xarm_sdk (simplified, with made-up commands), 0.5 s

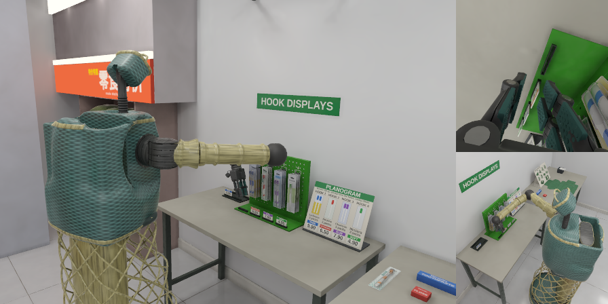R 697 -282 129, -9 -31 -95, 96 -29 1, 30. Base. Camera -1028 -1177 798, 85 49 -21, 50 -86 2
arm.set_servo_cartesian([696.8, -281.9, 129.3, 179.6, 19.0, 72.8])
arm.set_gripper_position(228)
base.move(0.0, 0.0, 0.0)

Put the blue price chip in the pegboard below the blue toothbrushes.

arm.set_servo_cartesian([776.3, -171.4, 132.5, 179.7, 10.4, 73.3])
